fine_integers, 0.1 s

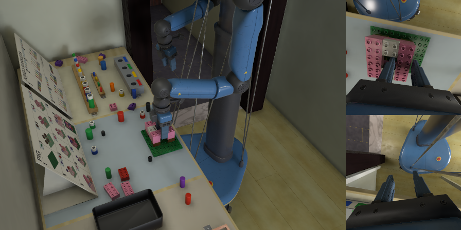R 72 -218 87, -19 -1 -98, -9 100 0, 46. L 368 119 63, 0 0 -100, 26 97 0, 40. Base. Camera 957 942 1056, -46 -59 -67, -79 61 0
7225,-21751,8747,1292,-29475,93,4612,36844,11917,6319,4077,31122,28,4020,0,0,0

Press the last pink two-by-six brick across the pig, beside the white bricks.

7157,-21752,8777,1293,-29471,88,4613,36818,11902,6340,4083,31133,26,4513,20,1,0
